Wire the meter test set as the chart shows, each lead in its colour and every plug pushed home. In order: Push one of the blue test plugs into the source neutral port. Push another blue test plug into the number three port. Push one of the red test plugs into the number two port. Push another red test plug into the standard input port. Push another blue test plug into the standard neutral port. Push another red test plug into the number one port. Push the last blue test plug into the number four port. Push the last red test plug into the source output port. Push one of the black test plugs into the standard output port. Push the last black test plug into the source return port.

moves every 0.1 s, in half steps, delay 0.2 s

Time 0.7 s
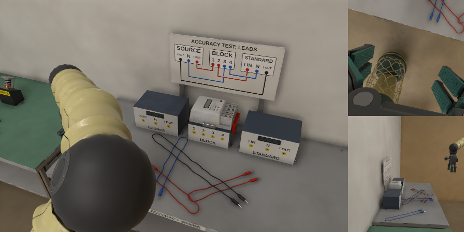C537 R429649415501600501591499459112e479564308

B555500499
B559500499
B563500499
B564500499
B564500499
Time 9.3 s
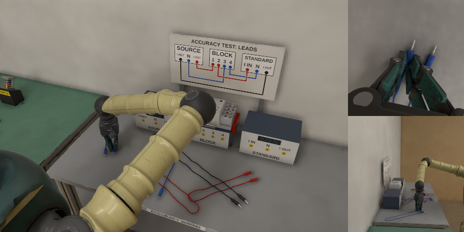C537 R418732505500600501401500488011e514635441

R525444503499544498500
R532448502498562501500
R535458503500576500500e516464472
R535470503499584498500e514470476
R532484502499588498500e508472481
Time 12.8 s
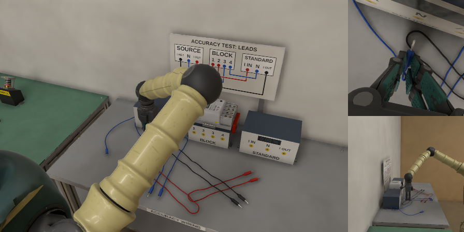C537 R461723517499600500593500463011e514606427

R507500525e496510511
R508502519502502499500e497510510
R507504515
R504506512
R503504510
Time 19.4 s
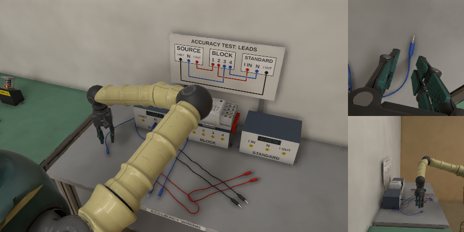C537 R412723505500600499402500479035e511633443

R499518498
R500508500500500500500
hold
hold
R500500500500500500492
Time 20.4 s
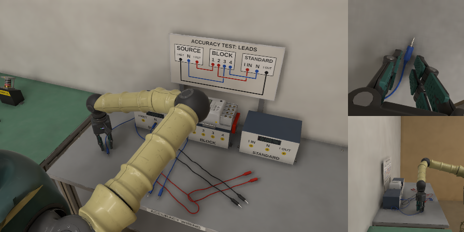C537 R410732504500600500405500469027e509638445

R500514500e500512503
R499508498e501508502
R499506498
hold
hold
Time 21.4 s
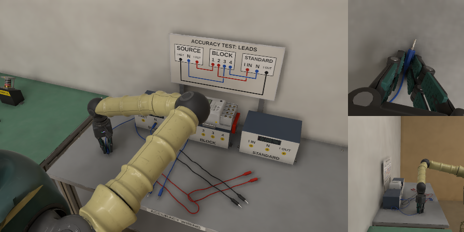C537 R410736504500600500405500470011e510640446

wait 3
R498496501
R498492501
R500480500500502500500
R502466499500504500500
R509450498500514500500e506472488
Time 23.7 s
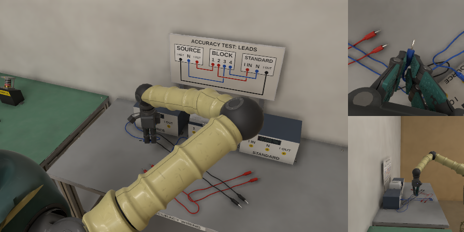C537 R471713492499600500516500599011e543619399

R611498479499592498500e530496431
R611500479499592498500e524500437
R608502479498594497500e523502441
R601506479498594497500e519502447
R590514485499588498500e513502459
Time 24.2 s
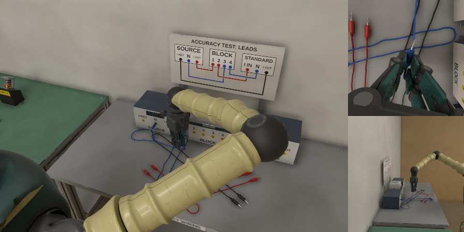C537 R499713487499600500582501557011e550618383

R578522489499584498500e510506471
R563526499499572498500e505506491
R547530511499554498500e501508507
R533530522500534497500
R520524525500518497500
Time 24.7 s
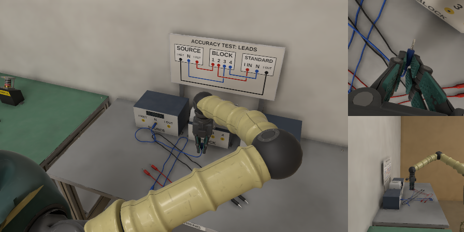C537 R524718483499600500597501475011e554621375

R510512523
R505504516
R502500509
hold
R500500500
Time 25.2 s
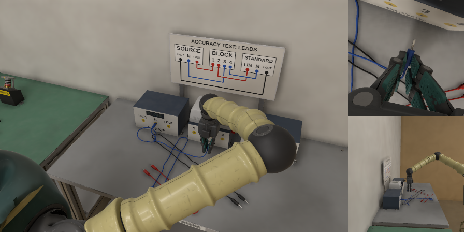C537 R528723489500600499593500463011e553621379

hold
hold
hold
R503494513
R505492526
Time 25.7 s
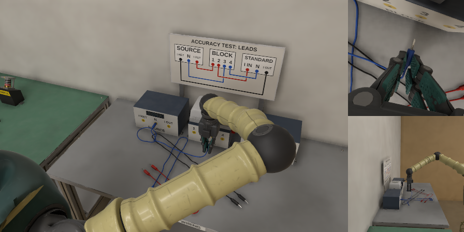C537 R529723489500600500593500463011e553622380

R506494531e496506521
R508498527
R508502519
R506504513
R503504513
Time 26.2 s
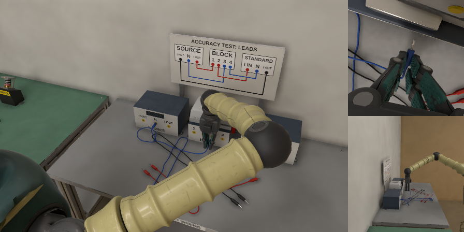C537 R530722495500600499593500463011e552622384

R503502510
R502502506
hold
hold
R502500509
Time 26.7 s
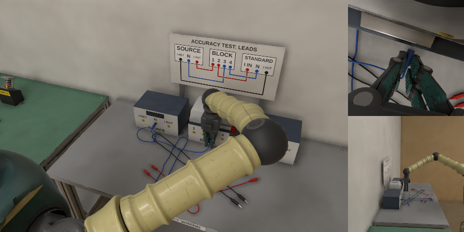C537 R532723498500600500593500463011e551623387

R504500515
R506500518
R506500518
R506500518
R508500519
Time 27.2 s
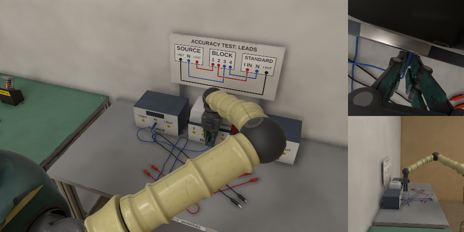C537 R532723500500600499593500463011e550623389

hold
hold
R503500508
R501500504
hold
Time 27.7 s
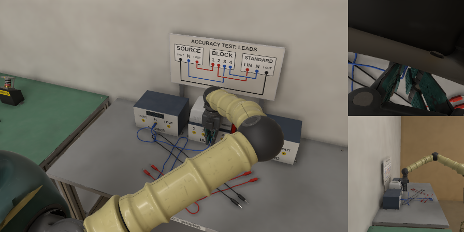C537 R533723501500600499593500463011e549623390

R501500504503500500500
hold
hold
R498500501500500500500
hold
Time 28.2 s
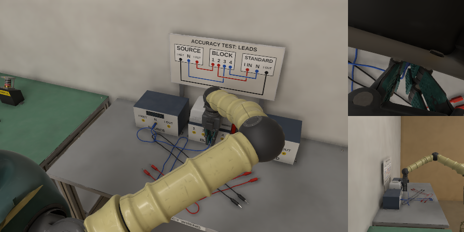C537 R533723501500600500593500463011e550623390

hold
hold
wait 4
R500500500500500500523
hold
hold
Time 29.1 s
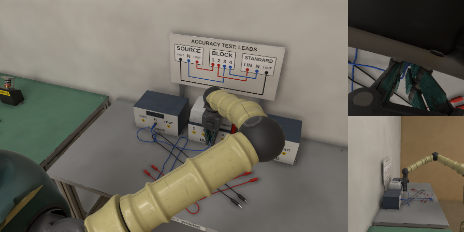C537 R533723501500600500593500463011e550623390

R497498500
hold
hold
hold
R500494500
R500486497
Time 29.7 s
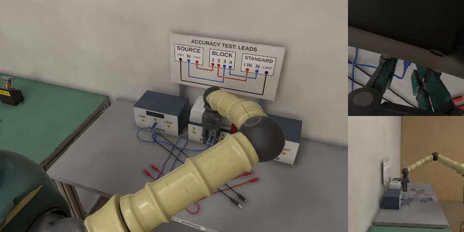C537 R533723501499600500593500463034e550623389

R500476490500502500500
R503468478500506500500
R515466460500514500500
R531470445500522500500e519490437
R548480432500532500500e523498423
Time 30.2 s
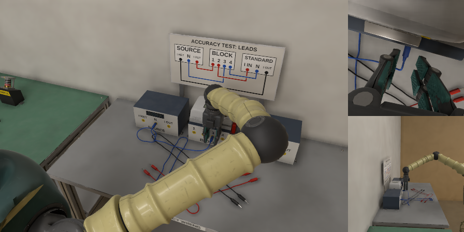C537 R534716496500600500591500458034e551619383

R562492420500542500500e524502415
R568500415499550498500e523506410
R571506413497552500500e523516410
R570516417498550501500e521524417
R564526426500544500500e516524426
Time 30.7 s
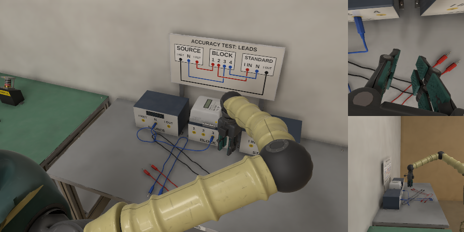C537 R551714474500600501567501425034e558621359

R551536439499534498500e512524447
R538542455497522500500e510524464
R525542473499512498500e506518482
R512540486499506498500e503512495
R502528493e502510503
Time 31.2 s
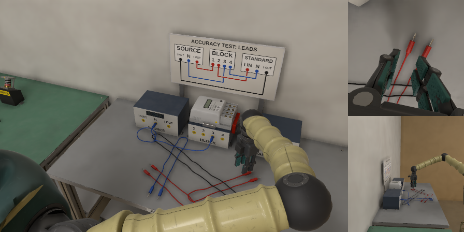C537 R564723460499600501544501410034e561627346

R499516498
hold
R498500501
R498498501500502500500
hold
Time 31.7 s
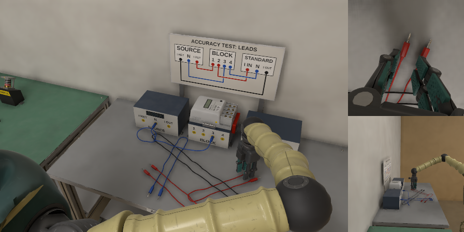C537 R565729459500600500542500409034e561629346

R499498498500500500500
R498500501500500500493
R500508510500502500500
R502516519500504500500
R501520514500504500500
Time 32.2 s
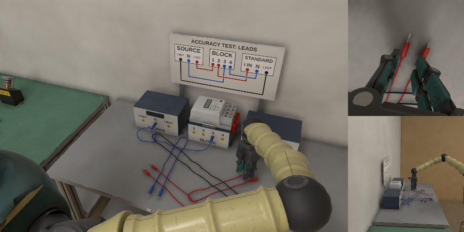C537 R565730460500600500541500409027e561629347

R498518507
R497514500
R499512498
R500510500
R498506501
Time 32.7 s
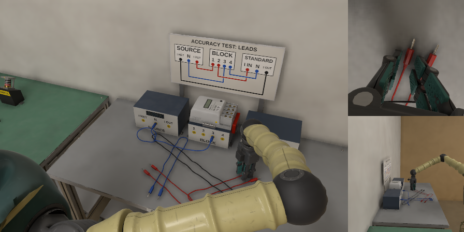C537 R565734461500600500539500408027e561629351

hold
hold
R497504500500500500490
R497504500500500500490
R498504501500500500476
hold
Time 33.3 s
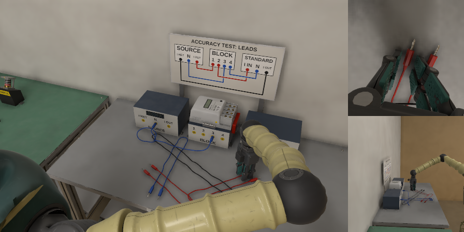C537 R566735461500600500539500408023e561629351

hold
R500502500
hold
hold
R500498500
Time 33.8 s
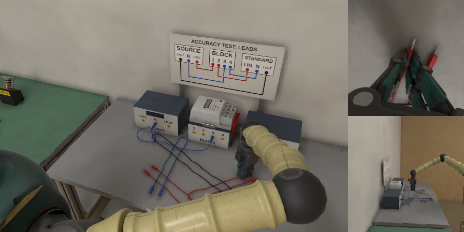C537 R565735462500600500539500408011e561629351

R500494500
R498486501e501500494
R496470501e500496490
R491456502500498500500e499492488
R481442508500492500500
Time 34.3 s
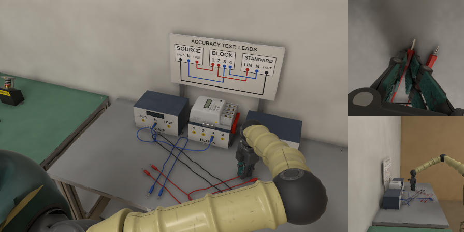C537 R565733462500600500539500408011e561629350

R467434516500486500500
R445440528498476501500
R427452537498468501500e489474534
R409468543500460500500e488478546
R398482548500452500500e486480557
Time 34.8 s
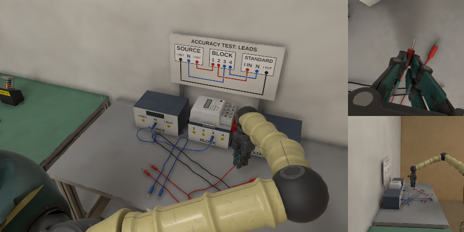C537 R556718466500600500552500415011e559622352

R393494551500450500500e482478568
R391502553501450502500e480484575
R400510551501456502500e480492572
R417520550501462502500e480498572
R443526547501472502500e484506566
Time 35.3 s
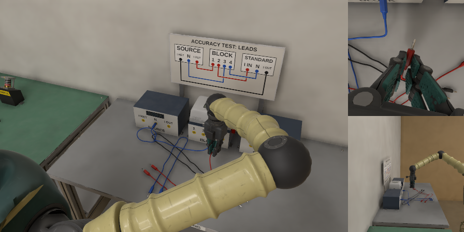C537 R528716479501600500584499446011e554617371

R466526544501482502500
R487524538501492502500
R501518530
R505508519
R503502510
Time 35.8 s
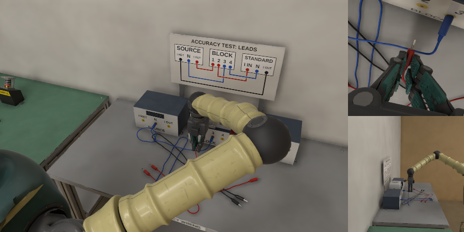C537 R517722490500600499593500463011e550618384

R501500504
R501500502500498500500
R500500500
hold
hold
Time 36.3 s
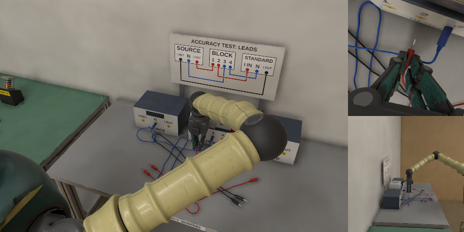C537 R518723494500600500593500463011e549619387

hold
R497498500
hold
R497498500
hold
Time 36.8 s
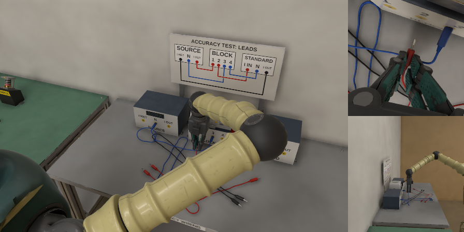C537 R518723493500600500593500463011e549619387

hold
R500498503
R503496513
R504494525e495506517
R507496528
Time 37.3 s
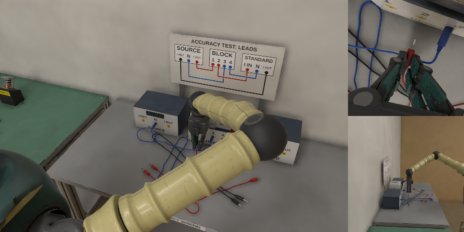C537 R518723494500600500593500463011e549619387

R509500524
R508502519
R505504516502500499500
R504504512
R503504510
